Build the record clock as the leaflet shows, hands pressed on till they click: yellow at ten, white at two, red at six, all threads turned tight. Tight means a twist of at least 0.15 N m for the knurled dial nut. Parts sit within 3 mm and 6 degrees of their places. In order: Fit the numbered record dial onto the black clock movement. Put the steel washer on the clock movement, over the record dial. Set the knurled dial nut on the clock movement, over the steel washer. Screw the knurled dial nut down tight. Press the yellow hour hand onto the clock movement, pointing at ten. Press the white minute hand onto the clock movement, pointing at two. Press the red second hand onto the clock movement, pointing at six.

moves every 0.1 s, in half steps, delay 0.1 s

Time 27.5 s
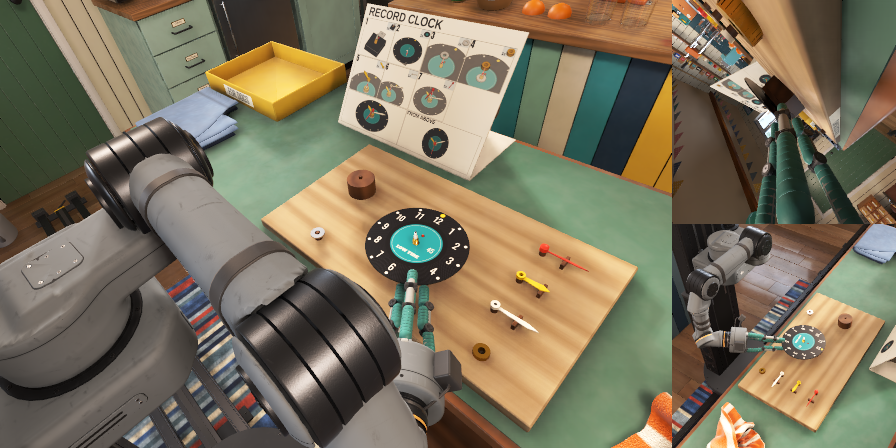C545 R513634341520518596497598482026e489563281

R489454491471496497500
R485454508464490488500
R473460528458480473500
R461470541454468457500
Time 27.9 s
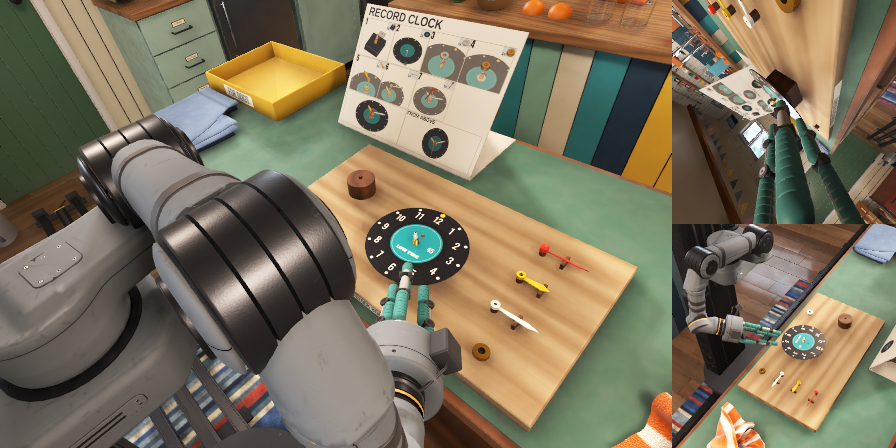C545 R510625338518538591500592462040e484541287

R450478553451456450500
R445482557449446448500
R445488559449438450500
R445494561450434452500
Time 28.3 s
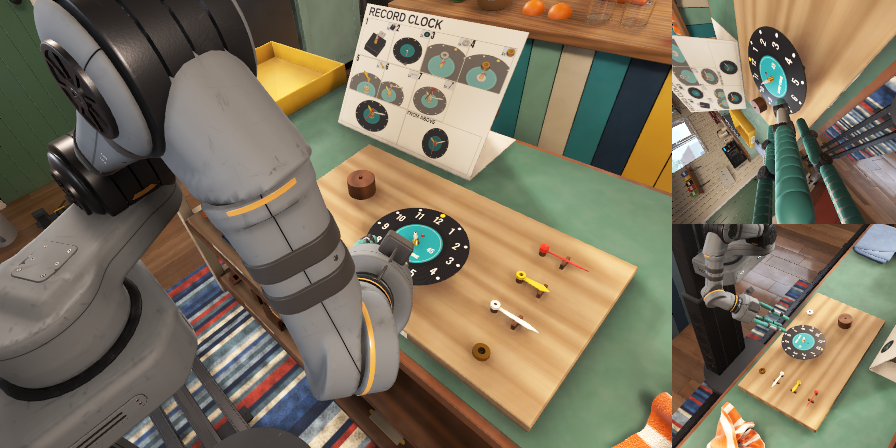C545 R500619348510564576545565439041e471519310

R446502565450430458500
R444510567451428462500
R446520571450426468500
R449528573450426472500
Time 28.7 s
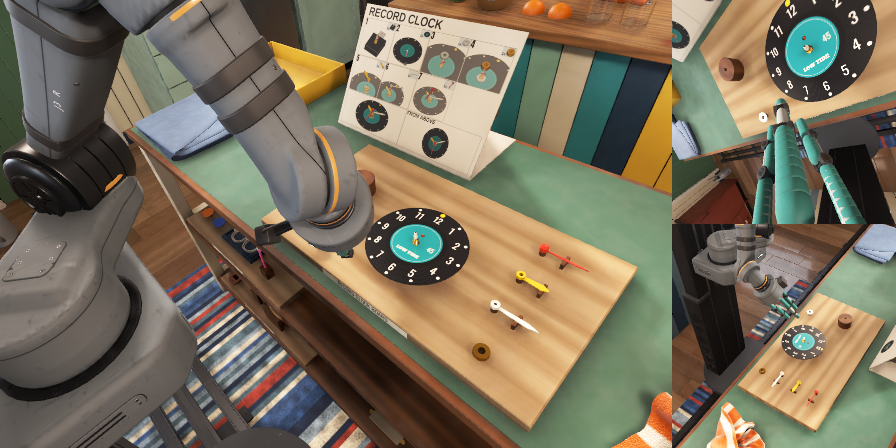C545 R489620362502587550588522458041e455506334

R456532568453430478500
R461532561458438485500
R468532552465446492500
R473536544471454496500
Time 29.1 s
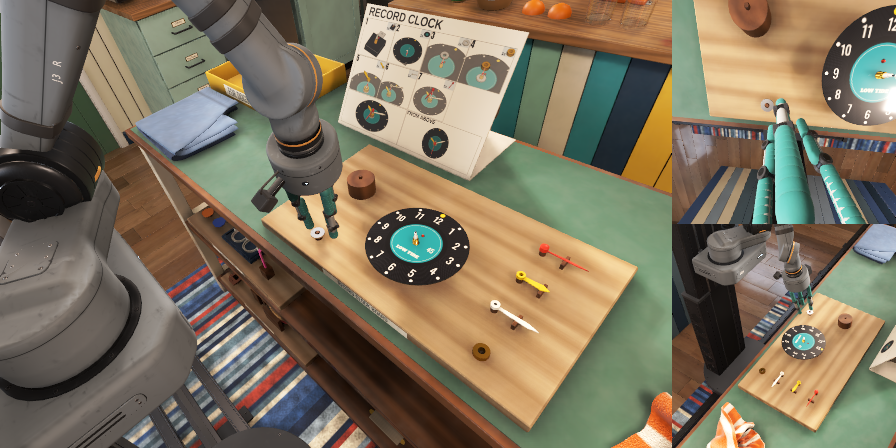C545 R479626377500599517600499506041e446504356

R481538529479468497500
R490536515490484499500
R497522504496494500500
R500508500
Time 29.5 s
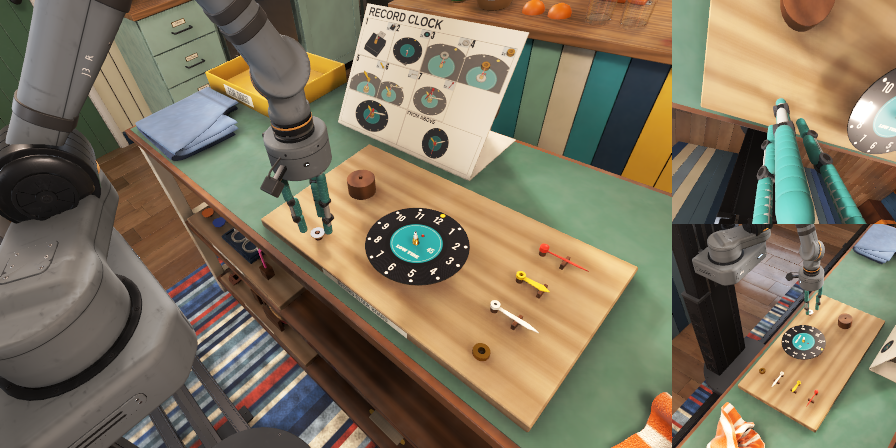C545 R475634384500600500595500531041e447509369

hold
hold
R498506500
R498514498
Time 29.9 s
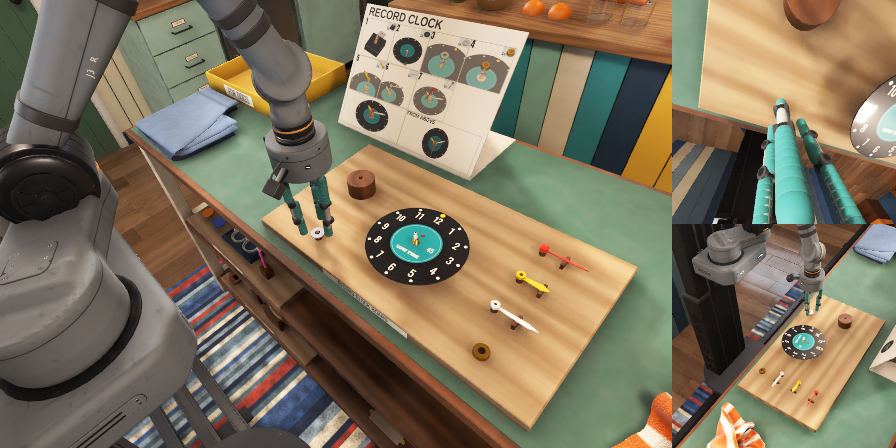C545 R475635384500600500595500532041e448510369

R496518499
R496516499
R498510500
hold
